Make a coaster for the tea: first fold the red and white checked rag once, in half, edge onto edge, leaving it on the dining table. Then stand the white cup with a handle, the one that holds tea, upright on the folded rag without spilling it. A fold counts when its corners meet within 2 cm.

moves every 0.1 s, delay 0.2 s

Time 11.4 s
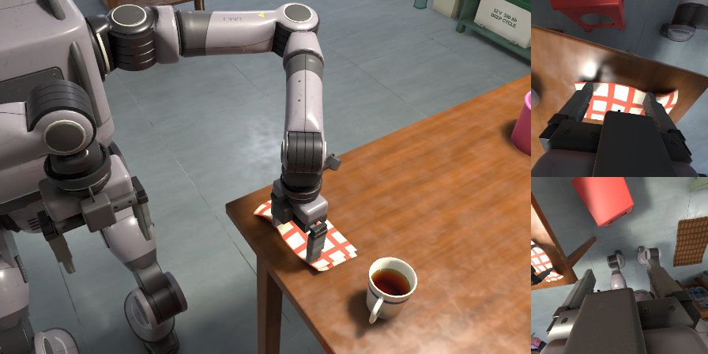C545 R447627348501600500414501449094e379583326 L514678390500600500442500581093e513608461

hold
hold
L500490500
L501479500
L503473497
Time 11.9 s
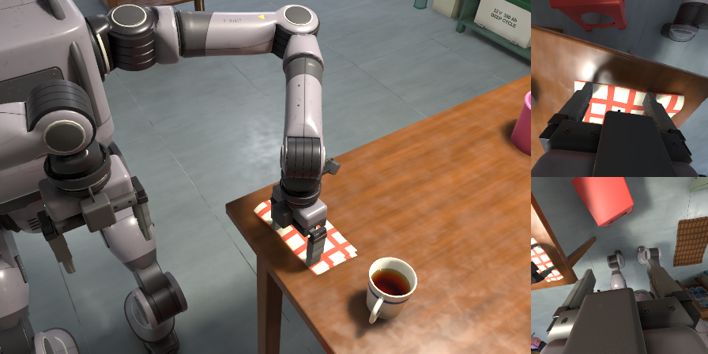C545 R447627348501600500414501449094e379583326 L514678390500600500441500581093e513609461

L507472494500498501500
L517467486498492502500
L527462479495485503500
L534462473493479505500
L538464469492475506500
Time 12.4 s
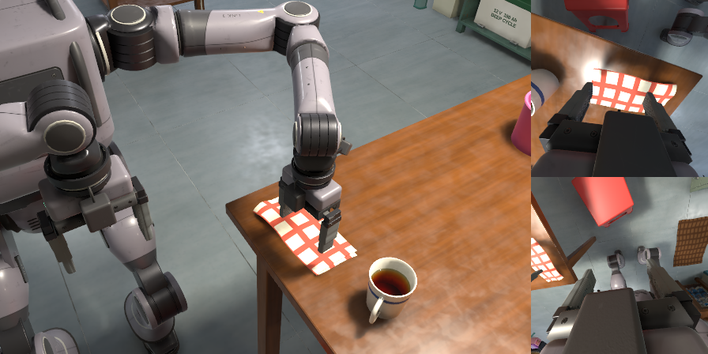C545 R447627348501600500414501449094e379583326 L521662385498600496433501574093e513606458

L541469466492474506500
L543473464492474506500
L543482464493478505500e501493463
L540491467494483503500
L529502475496490501500
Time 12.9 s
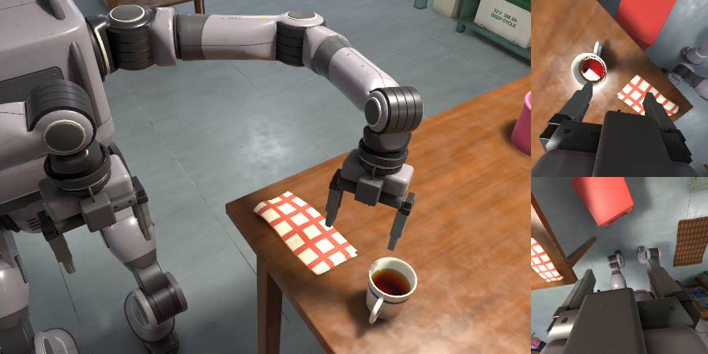C545 R447627348501600500414501449094e379583326 L540647369491598481409500541093e515604447

L518512484
L508512493
hold
hold
hold
